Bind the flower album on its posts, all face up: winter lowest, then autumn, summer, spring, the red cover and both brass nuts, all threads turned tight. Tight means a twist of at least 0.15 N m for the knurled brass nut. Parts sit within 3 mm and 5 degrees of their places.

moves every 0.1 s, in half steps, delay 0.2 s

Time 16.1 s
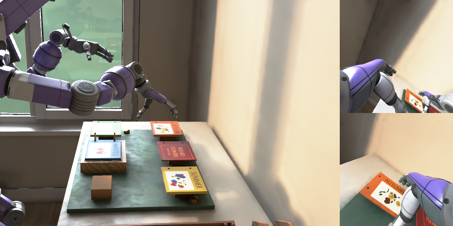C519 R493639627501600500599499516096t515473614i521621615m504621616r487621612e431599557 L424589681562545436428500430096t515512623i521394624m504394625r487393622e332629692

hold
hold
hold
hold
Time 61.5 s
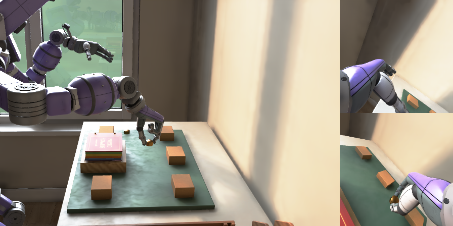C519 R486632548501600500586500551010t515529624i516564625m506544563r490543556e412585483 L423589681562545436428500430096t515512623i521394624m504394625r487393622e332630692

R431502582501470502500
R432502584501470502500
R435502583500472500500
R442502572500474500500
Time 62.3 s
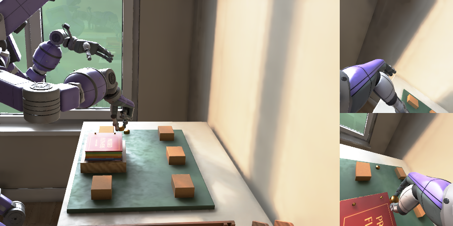C519 R459633580500600499558500581010t516530624i516564625m506545563r490543556e419586490 L423589681562545436428499430096t515512623i521394624m504394625r487393622e332629692

R502498499502498499500
hold
hold
R500500500
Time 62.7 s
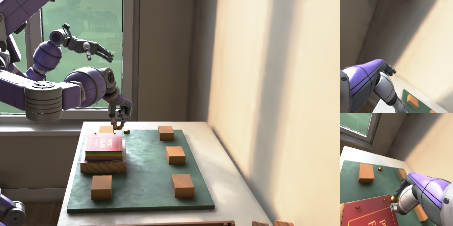C519 R458633582500600500556500583010t516530624i516564625m506545563r490543556e420586491 L423589681562545436428500430096t515512623i521394624m504394625r487393622e332630692

R496502501
R490508506
R485512510
R482514513
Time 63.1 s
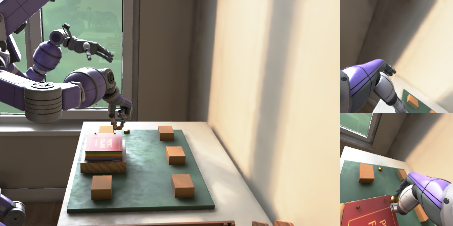C519 R457633582500600500556500583010t516530624i516564625m506545563r490543556e419586491 L423589681562545436428500430096t515512623i521394624m504394625r487393622e332630692

R485514510
R491512505
R496510501
R498508501
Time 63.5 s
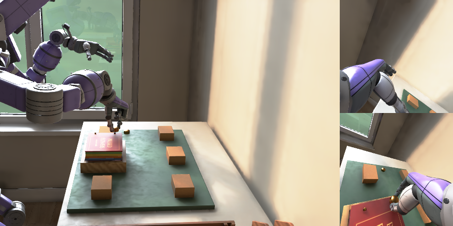C519 R454636584500600500556500583010t516530624i516564625m506545563r490543556e420587492 L423589681562545436428500430096t515512623i521394624m504394625r487393622e332630692

R500506500
R500506500
R500506500
hold
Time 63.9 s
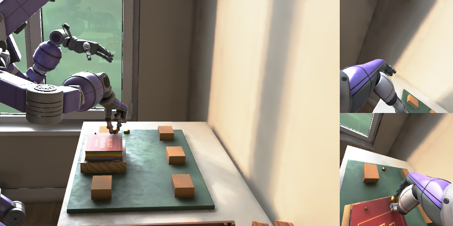C519 R454638584500600500556500583010t516530624i516564625m506545563r490543556e420588492 L423589681562545436428500430096t515512623i521394624m504394625r487393622e332630692

hold
R500502500498544501500t501512497i502486496
R500502500498586501500t501513496i502485495
R498500501500604500500
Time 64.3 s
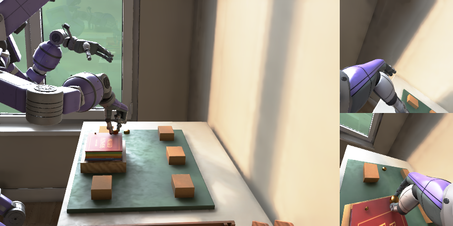C519 R454639584500600500559500581010t516530624i516564625m506545563r490543556e420588492 L423589681562545436428500430096t515512623i521394624m504394625r487393622e332630692

R500500500500608500500i502486496
R500500500499610498500t502514496i502485495
R498500501499610498500t502515496i502484495
R498500501500610500500e538482605
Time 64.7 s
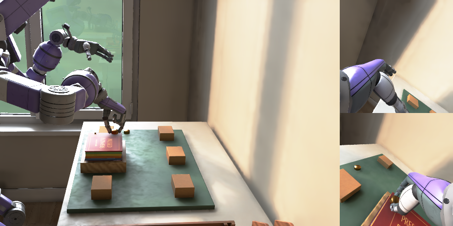C519 R454639584499600500598501518010t515529624i516564625m506545563r490543556e426591501 L423589681562545436428500430096t515512623i521394624m504394625r487393622e332630692

R498500501498608501500e534446599
R498500501496608500500i503485495e525436600
R498500501498608501500e515436590
R500500500498610501500e507436579
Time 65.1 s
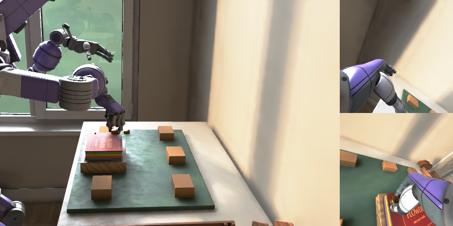C519 R453639585500600501581501441010t515530624i515564625m507545563r490543556e433588522 L424589681562545436428500430096t515512623i521394624m504394625r487393622e332629692

R500500500498610501500e500438573
R501500502498608501500t503516495i501483494e495444564
R501498502500608500500
R501498502500606500500e500510522
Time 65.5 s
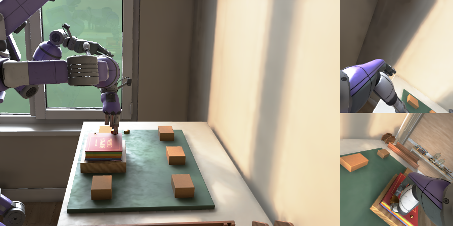C519 R453639585500600500513500401010t515530624i517564625m507545563r490543556e435574539 L423589681562545436428500430096t515512623i521394624m504394625r487393622e332630692

R501500502500608500500i503484495
R501500502500606500500
R500500500500608500500
R502500499500608500500
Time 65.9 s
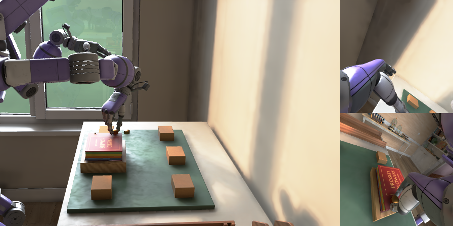C519 R453639585500600500438500422010t515530624i515564625m507545563r490543556e435574545 L423589681562545436428500430096t515512623i521394624m504394625r487393622e332630691

R502500499500608500500i502482494e501506446
R502500499500606500500
R502500499500606500500
R502500499502606499500
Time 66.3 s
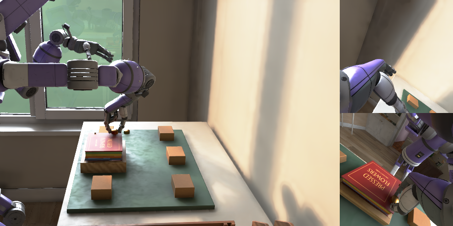C519 R454639585500600500400500491010t516530624i516564625m507545563r490543556e435577537 L423589681562545436428500430096t515512623i521394624m504394625r487393622e332630692

R502500499502606499500
R502500499502608499500i502483495e471484402
R499500498500606500500
R499500498499606498500
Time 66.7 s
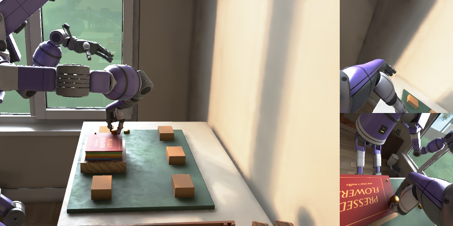C519 R454639585500600500424500565010t516530624i515564625m507545563r490543556e433577518 L423589681562545436428500430096t515512623i521394624m504394625r487393622e332630692

R499500498501604497500t500512497i502487496
R498498501504566499500t500505499i501495499
R498498501503524501500t500499500i500501500
Rt501499500
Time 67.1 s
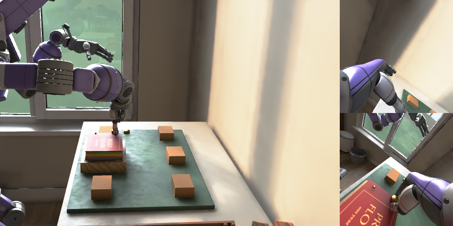C519 R454639585500600500489500599010t516530624i515564625m507545563r490543556e425571501 L423589681562545436428500430096t515512623i521394624m504394625r487393622e332630692

Rt501499500i500502500
Rt501499500i500502500
Rt501498500i500503500
hold
hold
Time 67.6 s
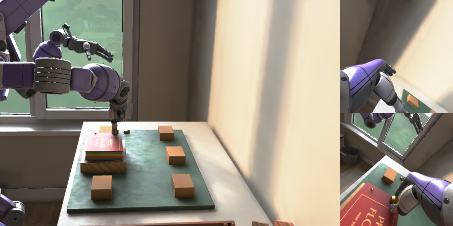C519 R454639585500600500494500600014t516527625i515567626m507545563r490543556e424570499 L423589681562545436428500430096t515512623i521394624m504394625r487393622e332630692

Rt499499500m500499505r500498504
R500502500500494500500m500499506r500499505
R500502500500460500500m500500506r500499505
R500502500500420500500m500501504r500499506
R500500500500398500500m500500502
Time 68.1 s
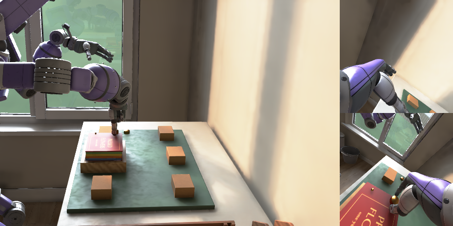C519 R454639585500600500492500600017t516525625i515569626m507544567r490542559e424570499 L423589681562545436428500430096t515512623i521394624m504394625r487393622e332630692

R501500502500392500500m500500502r500499504
R501500502500390500500m500500502r500499502e536512600
R498500501500390500500
R500500500497394499500m500500502
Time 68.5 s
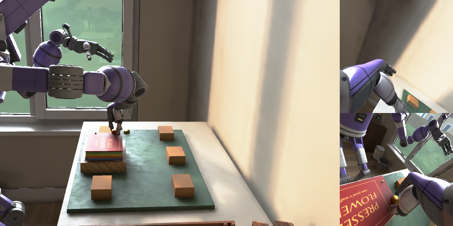C519 R454639584500600500431500573017t516525625i515569626m507545570r490541565e431577512 L424589681562545436428500430096t515512623i521394624m504394625r487393622e332630692

R500500500497390499500
R500500500497390499500
R500500500499392498500m500499501e502480572
R501500502499394498500e496458562
